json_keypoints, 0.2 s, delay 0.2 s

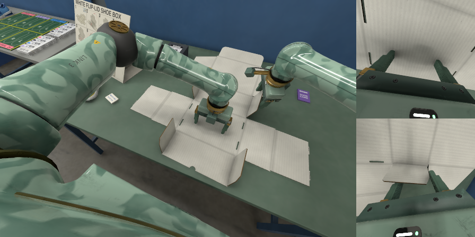R 649 -103 90, 29 0 -96, 91 31 28, 69. L 487 43 15, 0 0 -100, -1 -100 0, 104. Base. Head 25 55. Camera 154 30 503, 52 24 -82, 42 -91 0
{"right": {"points": [613.8, -102.2, 204.9, 608.5, -116.1, 77.8, 689.3, -89.0, 102.4]}, "left": {"points": [486.9, 43.2, 135.0, 486.8, -18.9, 15.0, 487.4, 105.4, 15.0]}, "base": [0.0, 0.0, 0.000], "head": [0.435, 0.960]}

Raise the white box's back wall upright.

{"right": {"points": [567.7, -101.9, 241.0, 548.8, -115.6, 115.4, 630.7, -88.7, 130.7]}, "left": {"points": [486.8, 44.7, 125.4, 486.7, -18.6, 6.0, 487.9, 105.8, 4.8]}, "base": [-0.1, 0.0, 0.000]}
